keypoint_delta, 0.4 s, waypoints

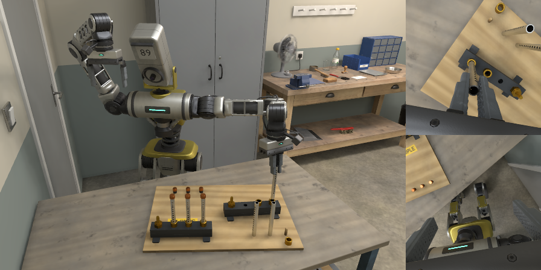R -347 297 1062, 0 100 0, -99 0 15, 110. L 255 567 890, 6 99 -13, -90 0 -43, 13. Base. Camera 770, 0 43 90, 100 1 0

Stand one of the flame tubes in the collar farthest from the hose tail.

L500524500511500505489500494 B500500500
